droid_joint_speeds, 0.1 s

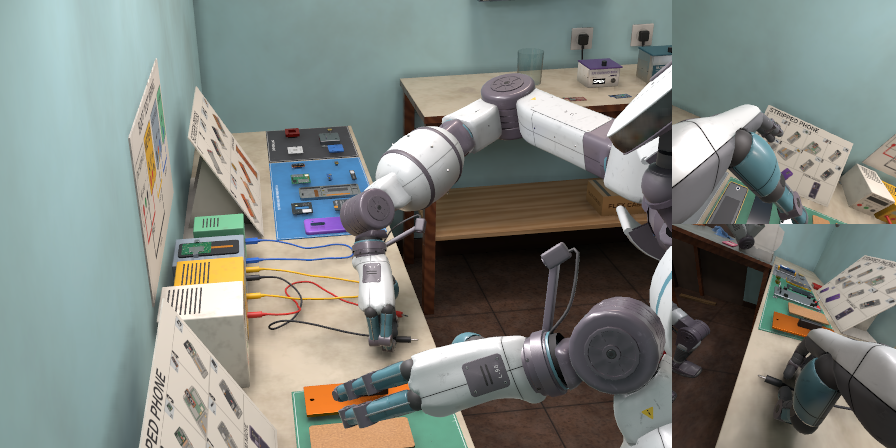R joints 132 58 -109 114 121 -52 -45, 597 -153 -2, -17 1 -98, 4 100 0, 5, tips 24 40 133, 26 77 135, 9 55 93. L joints 22 61 57 142 76 -80 88, 530 411 322, 52 -63 -57, -77 -64 0, 119, tips 21 14 152, 30 -130 154, 6 -130 154. Torso joints 282. Base. Camera 466 1207 891, 15 -89 -42, -99 -15 -3

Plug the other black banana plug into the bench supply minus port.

[0.00, 0.00, 0.00, 0.00, 0.00, 0.00, 0.00, 0.99, 0.000, 0.021, -0.003, 0.005, -0.026, 0.000, 0.000, 0.000, 0.000, 0.00, 0.00, 0.00, 0.00, 0.00, 0.00, 0.00, 0.00, 0.000, 0.000, 0.000, 0.000, 0.000, 0.000, 0.000, 0.000, 0.000, 0.000, 0.000, 0.000, 0.00]
